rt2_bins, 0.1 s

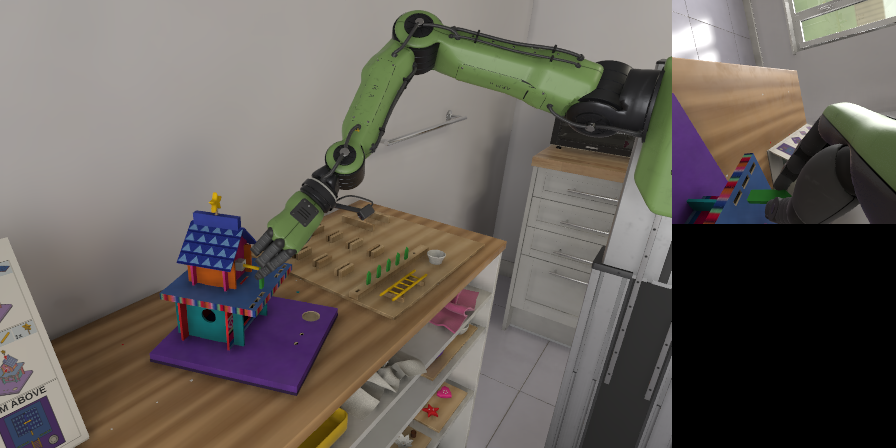R 539 -535 1049, 29 -55 -79, 91 42 5, 2, tips 15 34 125, 16 58 126, 7 44 70, -10 41 62. Base. Camera 1042 -18 1439, -74 -55 -39, -60 80 3

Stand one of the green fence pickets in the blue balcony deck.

0 128 127 127 127 130 128 255 128 128 128 128 128 128 128 128 128 128 128 128 128 128 128
